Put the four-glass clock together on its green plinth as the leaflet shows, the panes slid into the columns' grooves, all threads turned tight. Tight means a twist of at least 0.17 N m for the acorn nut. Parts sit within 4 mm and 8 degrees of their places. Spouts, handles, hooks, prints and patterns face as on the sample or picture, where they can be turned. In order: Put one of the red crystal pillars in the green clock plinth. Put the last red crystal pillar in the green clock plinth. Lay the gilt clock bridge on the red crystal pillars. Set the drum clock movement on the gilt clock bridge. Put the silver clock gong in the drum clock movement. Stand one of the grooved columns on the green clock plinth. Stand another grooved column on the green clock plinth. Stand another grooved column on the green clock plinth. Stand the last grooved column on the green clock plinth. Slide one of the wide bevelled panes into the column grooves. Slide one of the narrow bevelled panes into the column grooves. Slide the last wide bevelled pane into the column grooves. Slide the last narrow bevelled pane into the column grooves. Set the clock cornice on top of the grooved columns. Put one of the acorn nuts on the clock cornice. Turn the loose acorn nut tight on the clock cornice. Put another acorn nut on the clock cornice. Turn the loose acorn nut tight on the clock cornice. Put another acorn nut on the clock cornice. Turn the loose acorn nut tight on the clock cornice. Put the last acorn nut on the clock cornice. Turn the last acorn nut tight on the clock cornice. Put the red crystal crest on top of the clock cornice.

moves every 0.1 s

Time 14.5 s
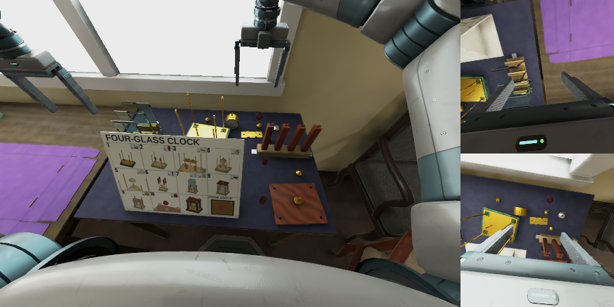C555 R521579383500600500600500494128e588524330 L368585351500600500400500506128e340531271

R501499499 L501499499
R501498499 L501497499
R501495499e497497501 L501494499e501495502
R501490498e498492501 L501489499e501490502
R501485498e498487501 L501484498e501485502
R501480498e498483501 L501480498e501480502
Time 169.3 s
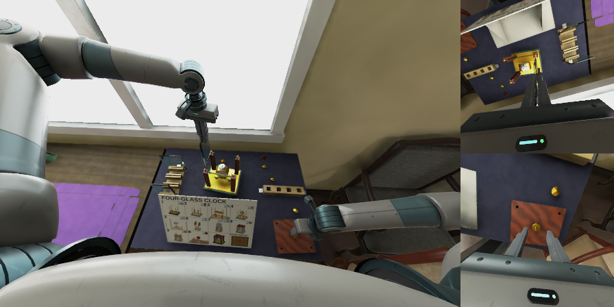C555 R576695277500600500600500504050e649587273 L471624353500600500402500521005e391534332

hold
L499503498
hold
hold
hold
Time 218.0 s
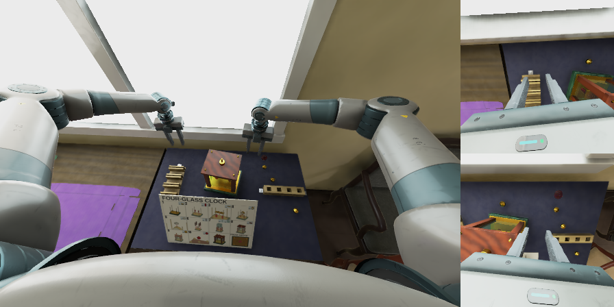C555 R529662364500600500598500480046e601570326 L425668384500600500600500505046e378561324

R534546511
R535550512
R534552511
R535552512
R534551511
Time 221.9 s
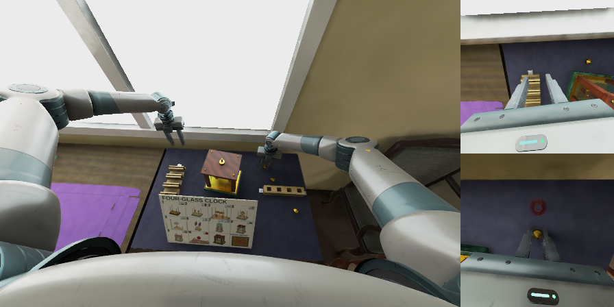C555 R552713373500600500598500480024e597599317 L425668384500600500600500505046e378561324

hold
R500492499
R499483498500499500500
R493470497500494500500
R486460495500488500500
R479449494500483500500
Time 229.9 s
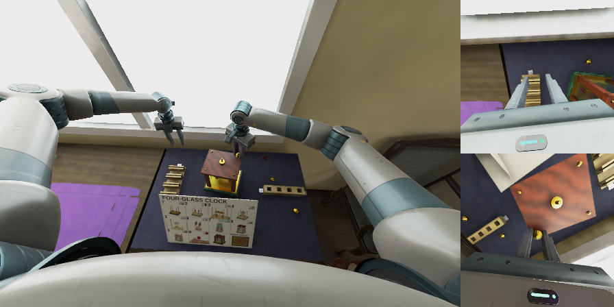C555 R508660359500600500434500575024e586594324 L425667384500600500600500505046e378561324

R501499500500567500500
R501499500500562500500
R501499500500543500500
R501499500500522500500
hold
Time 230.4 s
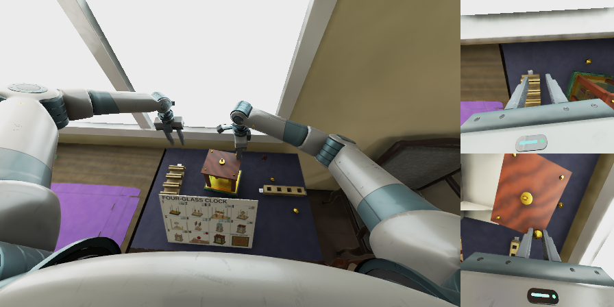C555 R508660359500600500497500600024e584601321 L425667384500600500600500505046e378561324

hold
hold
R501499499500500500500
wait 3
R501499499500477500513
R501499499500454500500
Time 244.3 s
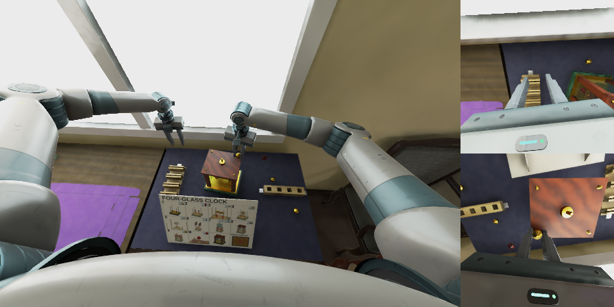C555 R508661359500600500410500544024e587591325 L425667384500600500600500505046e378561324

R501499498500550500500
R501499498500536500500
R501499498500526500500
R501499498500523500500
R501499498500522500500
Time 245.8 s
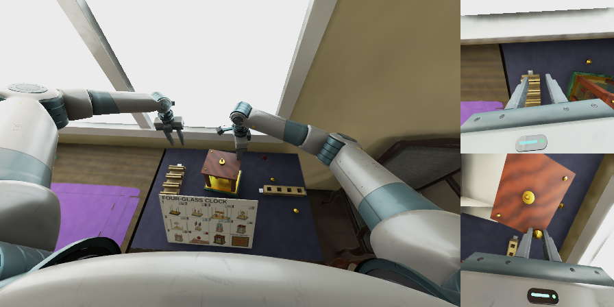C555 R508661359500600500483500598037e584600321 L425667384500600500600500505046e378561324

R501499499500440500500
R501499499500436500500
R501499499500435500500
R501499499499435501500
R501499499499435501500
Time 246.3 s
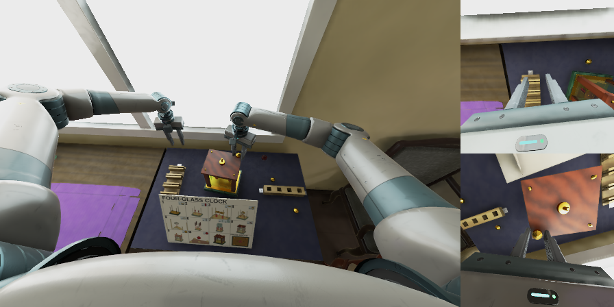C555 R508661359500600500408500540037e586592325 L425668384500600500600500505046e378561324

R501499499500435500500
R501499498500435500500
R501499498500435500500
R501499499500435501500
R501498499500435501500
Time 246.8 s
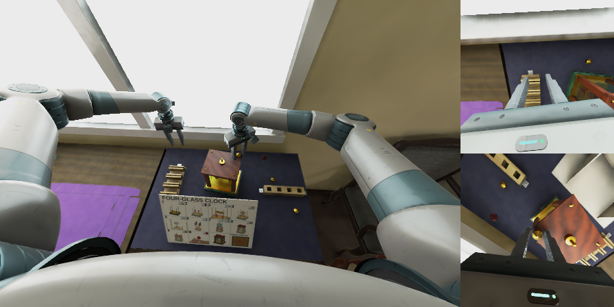C555 R508661359500600500418500443037e587585327 L425668384500600500600500505046e378561324

R501499499500435501500
R501499499500435500500
R501499498500435500500
R500499499500435500500
R501498499500435500500
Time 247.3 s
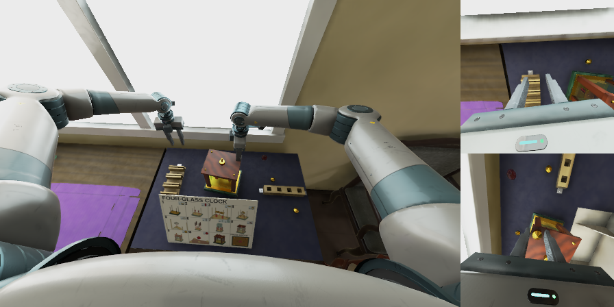C555 R508661359500600500504500400037e587579329 L425667384500600500600500505046e378561324

R501499498500435500500
R501499499500435500500
R501499498500435500500
R501499499500435500500
R501498499500435500500
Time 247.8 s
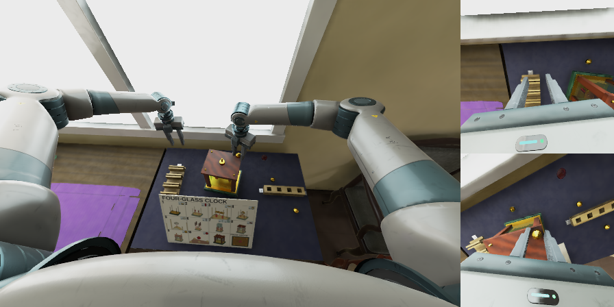C555 R508661359500600500587500450037e586574330 L425667384500600500600500505046e378561324

R501499499500434500500
R501499499500435500500
R501499499500435500500
R501499498500435500500
R501499498500435500500
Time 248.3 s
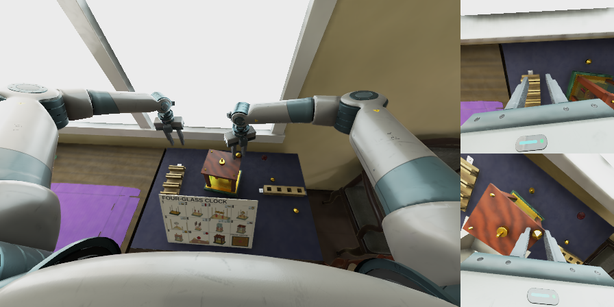C555 R508661359500600500588500547037e586570332 L425667384500600500600500505046e378561324

R501499498500438500500
R501499499500457500500
hold
hold
R501499499500499500500
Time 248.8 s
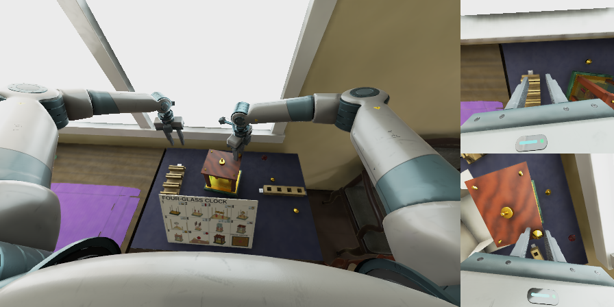C555 R508661359500600500556500583037e585568332 L425667384500600500600500505046e378561324

hold
hold
R501499499500522500463
R501499499500545500500
R501499499500561500500e499507499
R501499499500564500500
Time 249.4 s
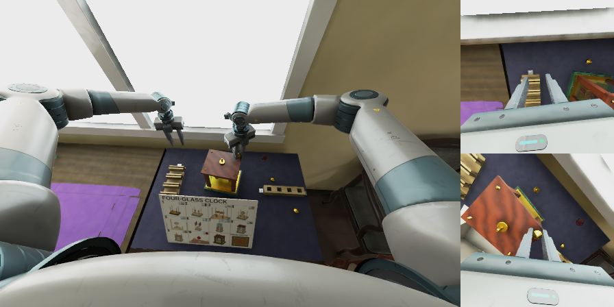C555 R508661359500600500590500543024e586569332 L425667384500600500600500505046e378561324

R501499499500565500500
R501499499500565500500
R501499499500565500500
R501499499500565500500
R501499499500565500500
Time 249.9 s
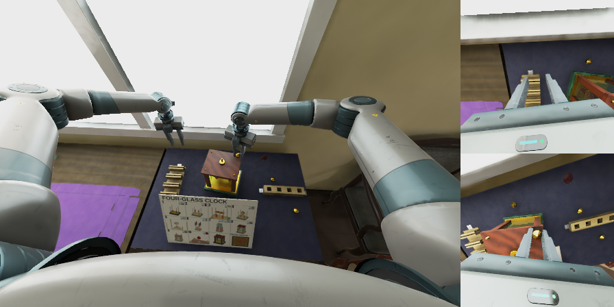C555 R508661359500600500584500447024e586573331 L425668384500600500600500505046e378561324

R501499499500566500500
R502499499500566500500
R502499499500565500500
R502499499500565500500
R502499499500565500500
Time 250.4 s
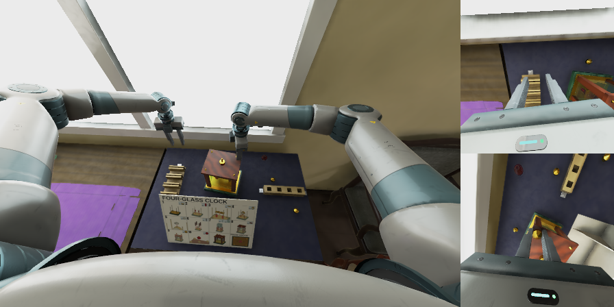C555 R508661359500600500500500400024e587578329 L425668384500600500600500505046e378561324

R501499499500565500500e497510498
R501499499500491500500
hold
hold
hold
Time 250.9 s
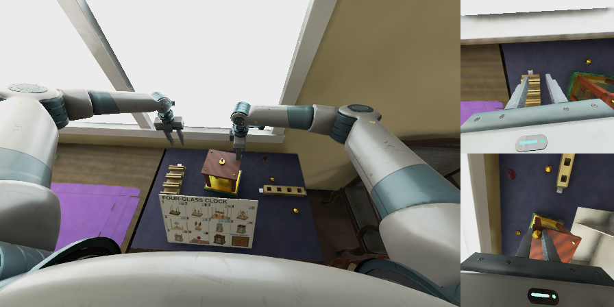C555 R508661359500600500495500400024e587579329 L425668384500600500600500505046e378561324

hold
R501499499500505500500
R501499499500512500500
R501499499500517500500
R501499499500518500500
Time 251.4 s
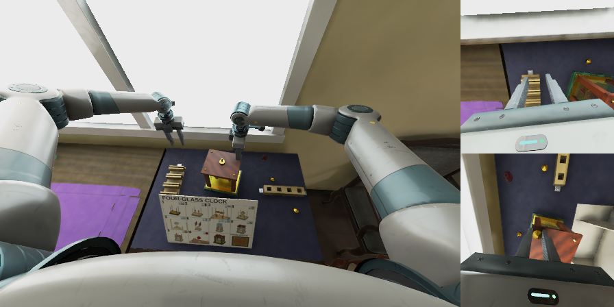C555 R508661359500600500483500401024e587579329 L425668384500600500600500505046e378561324

R501499499500513500500
hold
hold
hold
R501499499501501500522
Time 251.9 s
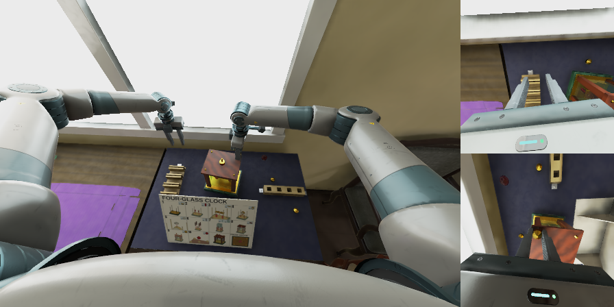C555 R508661359500600500475500403024e587579329 L425668384500600500600500505046e378561324

hold
hold
R501499498
hold
hold
hold
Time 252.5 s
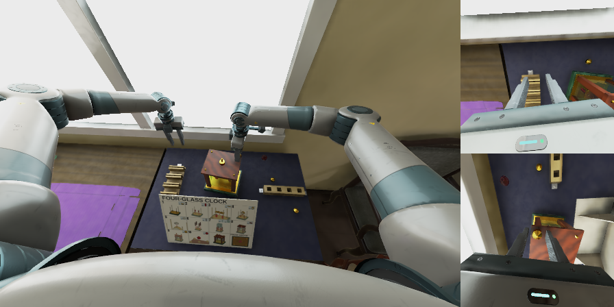C555 R508661359500600501475501403046e587579329 L425668384500600500600500505046e378561324

R501488499
R502476499
R505468498500497500500
R512468497500491500500
R524474495499480500500
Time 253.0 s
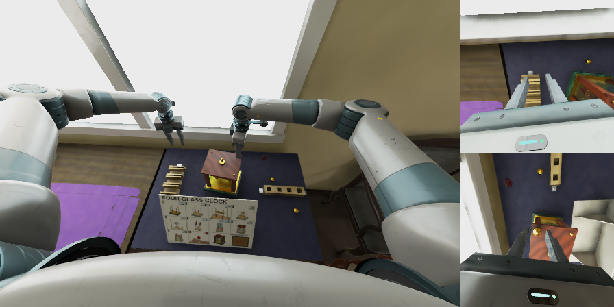C555 R510652358500600501479501402046e590574329 L425668384500600500600500505046e378561324

R537481494499470500500
R546493492499463500500
R548504492500461501500
R543517492500465500500
R537529493500470500500
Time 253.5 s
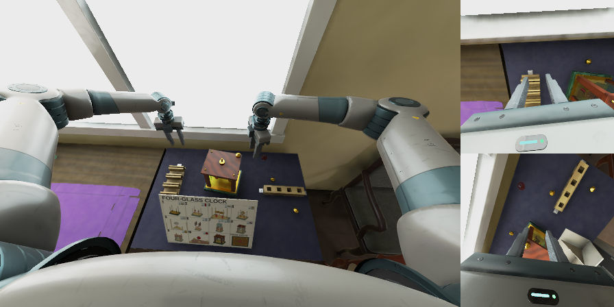C555 R527650356499600500530501405046e606570324 L425667384500600500600500505046e378561324

R534539493500472500500
R534545494500472500500
R535549493500471500500
R536550493500470500500
R536550493500470500500
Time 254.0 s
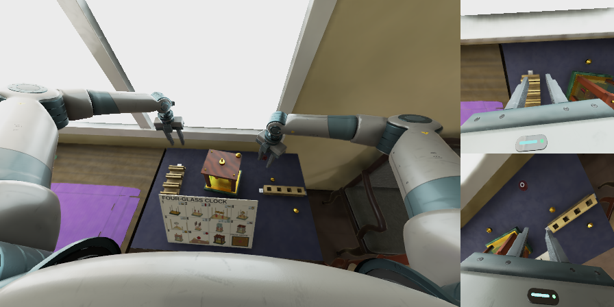C555 R543670354499600500569500427046e616578316 L425668384500600500600500505046e378561324

R536550493500470500500
R535549494501471500500
R534548494501471500500
R530544494501475500500
R524537495500480500500
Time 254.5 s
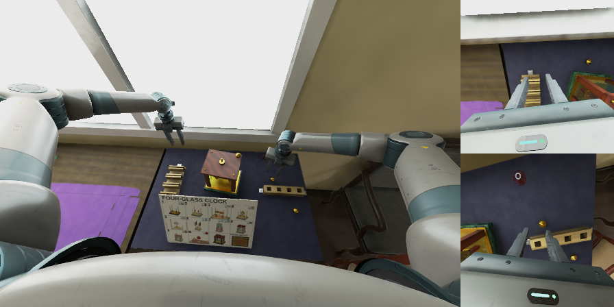C555 R558692352499600500593501464046e621585309 L425667384500600500600500505046e378561324

R516529496500488499500
R507520498
R502511498501498500500
R500504499
hold
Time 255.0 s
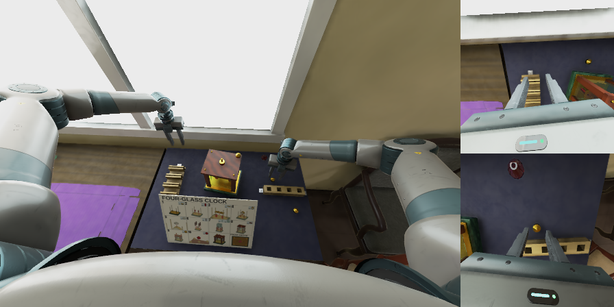C555 R562701351500600500597500475046e621589308 L425668384500600500600500505046e378561324

hold
hold
hold
R499499499
R499499500
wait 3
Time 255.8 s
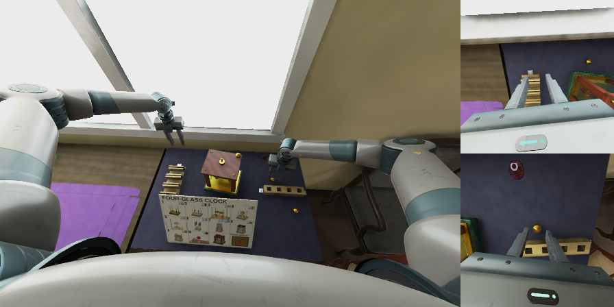C555 R561701351499600500597500475046e621589308 L425667384500600500600500505046e378561324

R500509499
R499518499
R499525499
R499524499
R500519499
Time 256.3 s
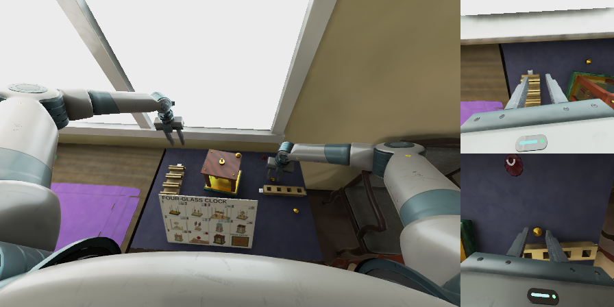C555 R561709351500600500597500475046e618594308 L425667384500600500600500505046e378561324

R500514498
hold
hold
hold
R500500499500500500460
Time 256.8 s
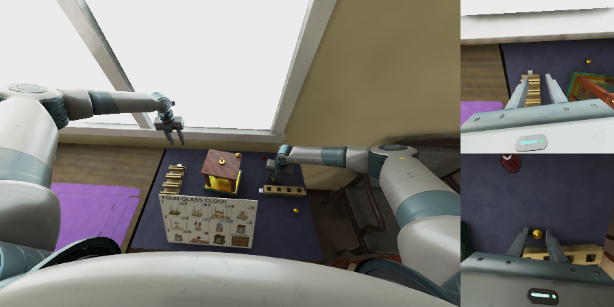C555 R561713351499600500597500475046e616596308 L425667384500600500600500505046e378561324

R500500499500500500460
R500499499500500500460
R501499499500500500476
hold
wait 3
R499492499
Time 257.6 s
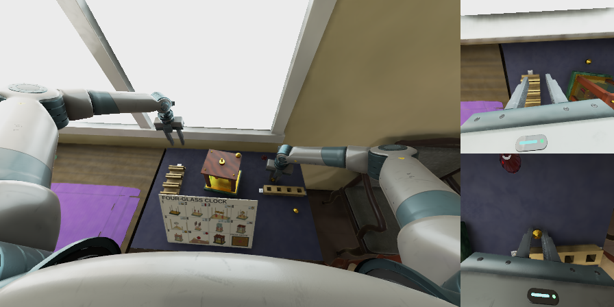C555 R561713351500600499597500475024e616596308 L425667384500600500600500505046e378561324

R498484499500499500500
R490473499500495500500
R480465497500491500500
R469457496500486500500
R463451495500483500500e489474520
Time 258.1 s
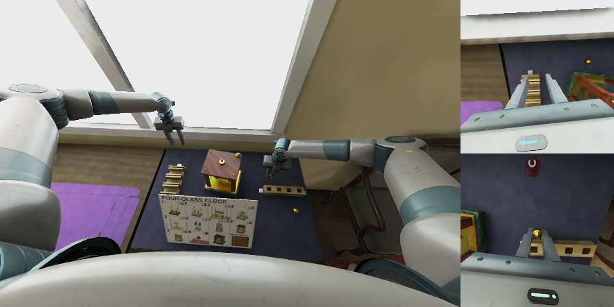C555 R553699351500600500599500487024e617590310 L425667384500600500600500505046e378561324

R460448495500481500500
R460447494499481500500
R460447494499480500500
R459447494499480500500
R459447495500481500500
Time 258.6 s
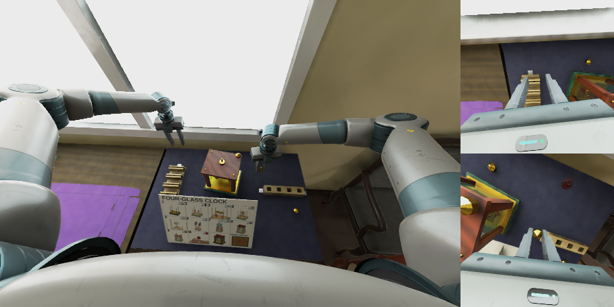C555 R535676348500600500598500517024e610578319 L425668384500600500600500505046e378561324

R460448495500481500500
R461451495500482500500
R463457495500482500500
R460465494500481500500
R456472494500479500500
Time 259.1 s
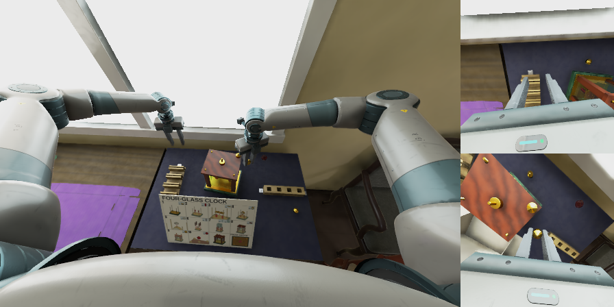C555 R517657346500600500589500545024e599567328 L425668384500600500600500505046e378561324

R453476493500478500500
R452477494500477500500
R452479494500477501500
R453481494500477501500
R453487493500477501500
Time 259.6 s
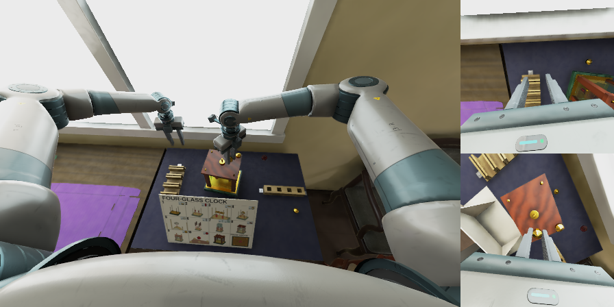C555 R496648344500600499568500573024e580561334 L425668384500600500600500505046e378561324

R453493493500477501500
R452499493501477500500
R452502494501478500500
R452505494501478501500
R454508494500478501500
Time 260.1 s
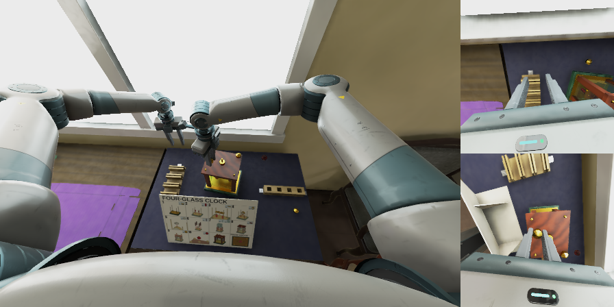C555 R474648342500600500538500592024e559562336 L425668384500600500600500505046e379561324

R462514494500481501500
R473519496501486501500
R486519497
R495516498
R500509499500499500500
